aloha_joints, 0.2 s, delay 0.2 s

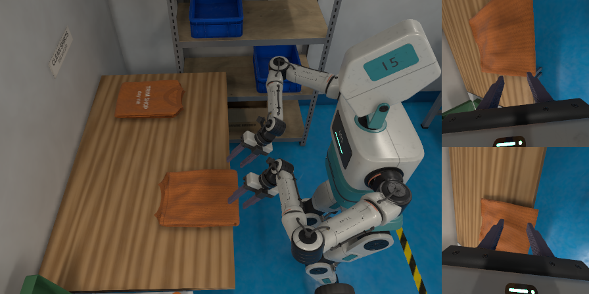R joints 89 37 -100 122 49 -81 1, 502 -116 888, 58 0 -82, -82 0 -58, 60. L joints 90 30 -100 119 49 -83 4, 501 86 888, 58 1 -82, -82 0 -58, 60. Torso joints 326. Base. Camera 554 798 2071, 1 -64 -76, -100 1 -2
[1.562, 0.529, -1.737, 2.073, 0.864, -1.446, 0.067, 0.47, 1.558, 0.640, -1.737, 2.126, 0.846, -1.412, 0.020, 0.47, 0.326, 0.000, 0.000, 0.000]

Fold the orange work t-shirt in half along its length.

[1.387, 0.460, -1.984, 2.237, 0.270, -1.638, 0.397, 0.51, 1.357, 0.604, -1.966, 2.296, 0.207, -1.580, 0.336, 0.51, 0.326, 0.000, 0.000, 0.000]
